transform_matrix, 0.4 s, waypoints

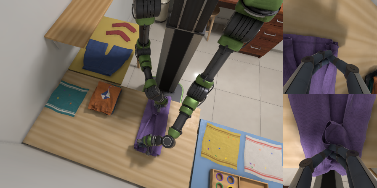R 343 -14 42, 0 0 -100, 9 -100 0, 0, tips 0 -6 145, 12 5 146, -12 6 147. L 643 -73 31, 20 -43 -88, 1 -90 44, 0, tips 0 3 145, 12 -3 146, -12 -8 145. Base. Camera 727 -52 1081, -39 -11 -91, -30 95 1
right matrix: 0.996 0.086 0.004 0.343 0.086 -0.996 -0.001 -0.014 0.003 0.001 -1.000 0.042; gripper: 0.000; thumb: 0.000 -0.006 0.145; index: 0.012 0.005 0.146; middle: -0.012 0.006 0.147
left matrix: 0.979 0.005 0.205 0.643 0.095 -0.896 -0.433 -0.073 0.181 0.443 -0.878 0.031; gripper: 0.000; thumb: 0.000 0.003 0.145; index: 0.012 -0.003 0.146; middle: -0.012 -0.008 0.145
base: 0.000 0.000 0.000

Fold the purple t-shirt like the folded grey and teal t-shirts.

right matrix: 0.996 0.086 0.003 0.343 0.086 -0.996 -0.001 -0.015 0.003 0.001 -1.000 0.043; gripper: 0.043; thumb: 0.000 -0.033 0.146; index: 0.012 0.031 0.146; middle: -0.012 0.030 0.147
left matrix: 0.979 0.005 0.204 0.643 0.095 -0.897 -0.433 -0.072 0.181 0.443 -0.878 0.031; gripper: 0.039; thumb: 0.000 0.031 0.145; index: 0.012 -0.028 0.146; middle: -0.012 -0.030 0.147
